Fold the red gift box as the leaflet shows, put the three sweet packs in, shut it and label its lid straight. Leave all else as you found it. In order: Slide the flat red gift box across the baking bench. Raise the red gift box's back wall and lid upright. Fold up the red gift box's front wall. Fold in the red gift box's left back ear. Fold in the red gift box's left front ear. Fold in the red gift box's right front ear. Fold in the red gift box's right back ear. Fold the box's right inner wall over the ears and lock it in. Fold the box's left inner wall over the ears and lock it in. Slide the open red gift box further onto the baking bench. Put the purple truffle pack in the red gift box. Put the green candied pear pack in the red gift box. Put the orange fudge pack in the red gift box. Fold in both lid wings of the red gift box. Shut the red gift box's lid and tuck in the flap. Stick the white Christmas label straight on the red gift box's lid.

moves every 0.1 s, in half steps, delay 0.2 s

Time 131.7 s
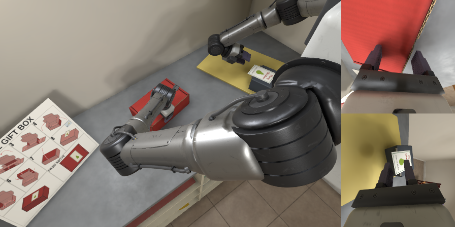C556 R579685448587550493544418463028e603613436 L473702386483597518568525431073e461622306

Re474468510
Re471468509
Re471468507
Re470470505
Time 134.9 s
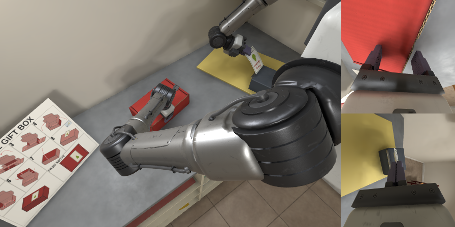C556 R579673447587550495545418464000e596592445 L473702386483597518568525431073e461622306

R465490481503490497500e464492490 L500490500
R428478463505480496500e430490479 L500478500
R405474453507470495500 L496456500497500497500e480474503
R413478458508466493500 L495442504493500492460e476466505
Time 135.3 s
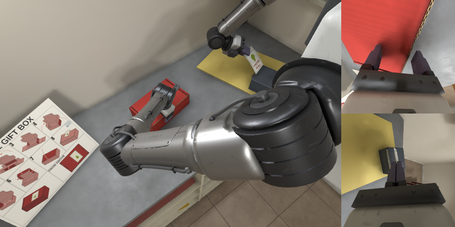C556 R575672445587549500545418465000e594591444 L473701386483597518568524430072e461622306

R424486463510464492500 L492436512490500491460
R430492467510464492500 L486440518490500491460
R437498470508462493500 L478450527490500491500
R441500473508462493500 L472458532491500493500
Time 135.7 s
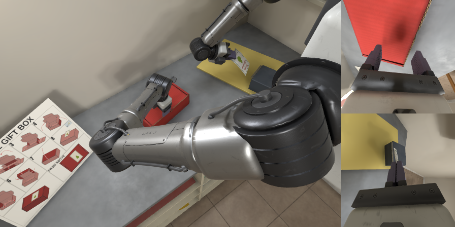C556 R556668435586543527549417473000e573591435 L471688388488599512569517429072e456614308

R447502477510464492500 L469462537493500492460
R447504477510464492500 L469464537493500492460
R449504479508462493500 L469464535493500492460
R452504480508462493500 L470464535493500492461
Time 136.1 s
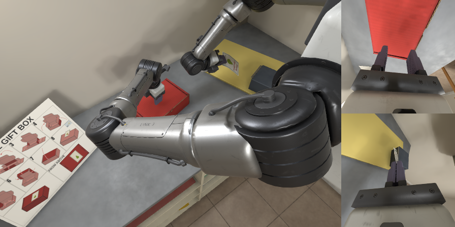C556 R545668431580537548551416480000e564592428 L466680394493600507569509429043e455611313

R455504483508462493500e458502456 L471462537493500494500
R454504481510464492500e459502454 L472466534493500494500
R455502483510464492500 L483478522
R457502482507462491500 L492492507
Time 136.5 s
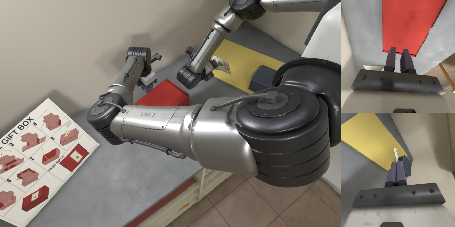C556 R535669427565529570550414489000e555594419 L460673401499600502570502428011e456606321

R459504483507462491500
R459504483508464493500e488516473 L500500500500500500500
R459502483509464495500e497522480
R462502484510464492500e500520483
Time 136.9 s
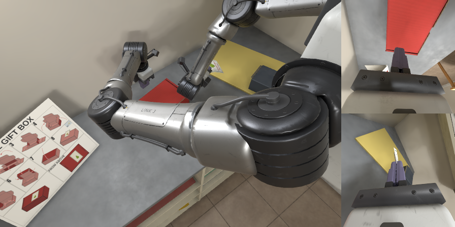C556 R526669424546521586547412496000e549595410 L458671403500600500570500428000e457605324

R462502484510462492500e496516482
R461502483508462493500e497514486
R462502484508462493500e498512488
R464504484508464493500e499514487
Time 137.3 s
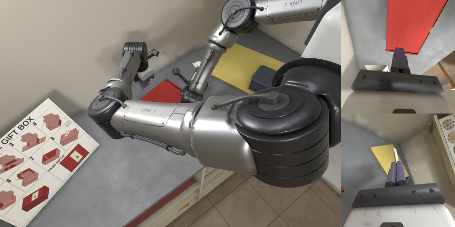C556 R518670420523513597542409502000e548599406 L458671403500600500570500428000e457605324

R464506484510462492500e500512489
R464506484510462492500e501514491
R466508483508464493500e507518497
R465508481508464493500e511518502
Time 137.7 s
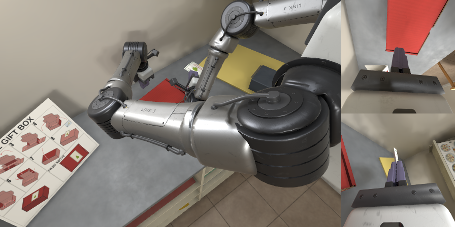C556 R509671417493505600535406507000e548602403 L458671403500600500570500428000e457605324

R466508483508462493500e512518504
R468510482510462492500e513516506
R468510484510462492500e515516507
R468510482510462492500e516516509
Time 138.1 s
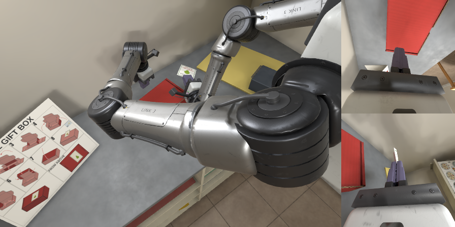C556 R502672413468501595527404510000e550606404 L458671403500600500570500428000e457605324

R468510482508462493500e517514511
R470512482508464493500e515512511
R470512482508464493500e516510513
R470512482507462491500e516510513
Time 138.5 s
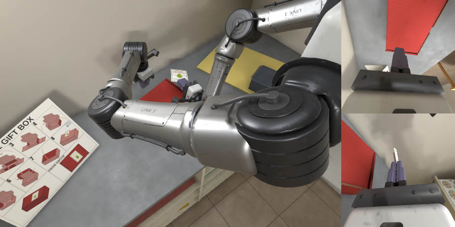C556 R496674410447498585520403510000e552608405 L458671403500600500570500428000e457605324

R471512481507462491500e516508515
R472512483510462492500e516506513
R473514480510462492500e513508512
R474514482508462493500e514504514
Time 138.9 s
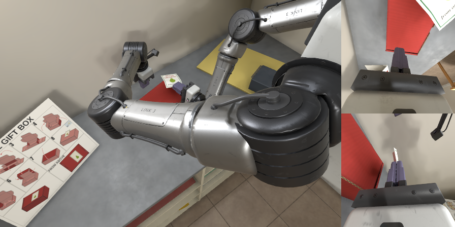C556 R489677405424497565511401508000e556611408 L458671403500600500570500428000e457605324

R474514482508464493500e513504512
R474512482508464493500e512502510
R473512480508462493500e511502511
R477512483508464493500e508500510
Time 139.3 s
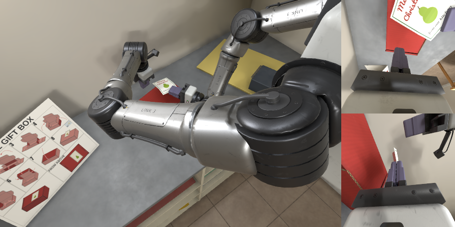C556 R484680401410498543504400504000e559612410 L458671403500600500570500428000e457605324

R485508489506478493500e505500507
Re501498504
R500500500500498500500
hold
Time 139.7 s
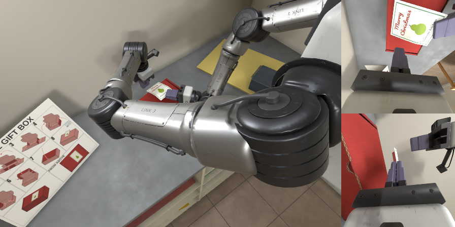C556 R480681399404500528500400500000e560612411 L458671403500600500570500428000e457605324

hold
hold
hold
R502516499496502484500e511502511
R501532497493502471500e522506519 L503506503
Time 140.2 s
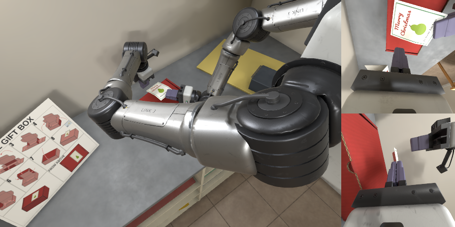C556 R481681399404500527500400500000e560612411 L458671403500600500570500428000e457605324

R504540499492502467500e528512517 L514536520
R503540497494500472500e522520507 L528570539
R504544499497500480500e520526497 L537592548
R502542499499502485500e517530489 L535594542
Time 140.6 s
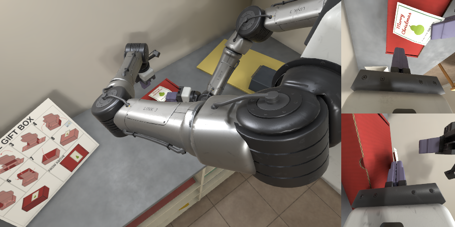C556 R481688399406519528482402505000e564613414 L460675406500600500570500428000e458606326

R500528500e514522491 L524580529
L514564514
L504550505
L501538502
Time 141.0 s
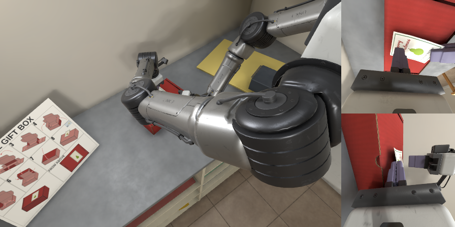C556 R481695398408527528474404506000e567619412 L466693413500600500570500428000e473613338

L501520502
L500512500
hold
R503500497501498497500
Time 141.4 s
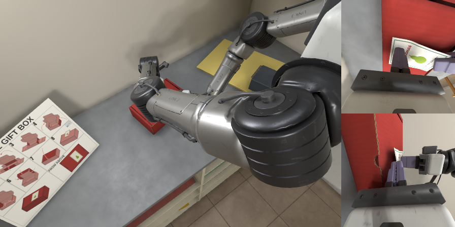C556 R481694399408526529474404506000e567619412 L466698414500600500570500428000e478616341

hold
hold
R502498495501500497512
R502496495501500497514e508502503
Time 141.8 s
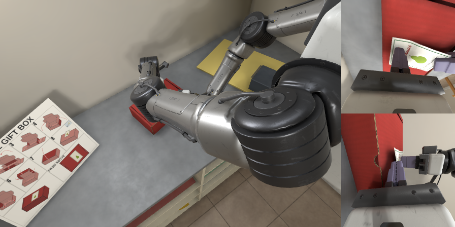C556 R481694399408527528474404506000e568619413 L466698414500600500569500428000e478616341

R502494495e513506506
R509494495e518508508
R530494489503500501500e537516518
R551494487501500504509e560526522 L502502499500500500514
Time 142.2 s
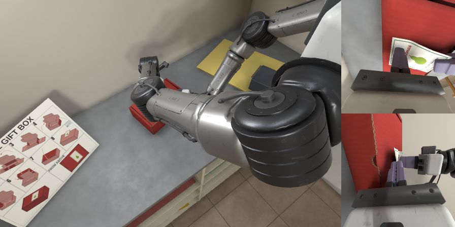C556 R480693399408527528474404506003e569619413 L466698414500600500569500428000e479616341

R562496487500500506500e573534524 L506488498500500500500
R562494494500502506508e569524523 L512472491500500500522
R562492506501504504500e559512525 L522472474
R561486520501508504514e551498528 L535484461500500500527
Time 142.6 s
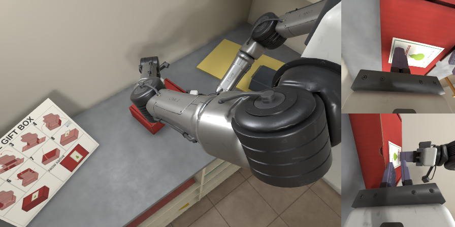C556 R491692396407525529476403506020e580624417 L467698413500600500570500428000e478616341

R565486537501514502500e550494530 L542500458
R568484549499518503521e553490533 L537508462499500498510
R566480561501518502500e556486534 L523516476
R565480563501520502523e556484534 L513520489
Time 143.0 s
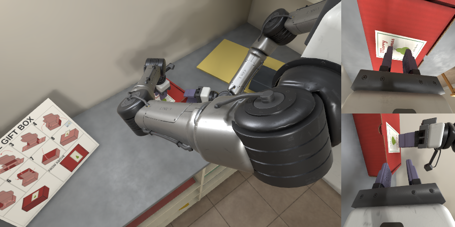C556 R506689403410523537478403508047e594624425 L474695405500600500570500428028e469617330

R566480563500520500500e557484532 L507526495
R562482558500520500500e553484527 L503526497
R540488538 L500518500
hold
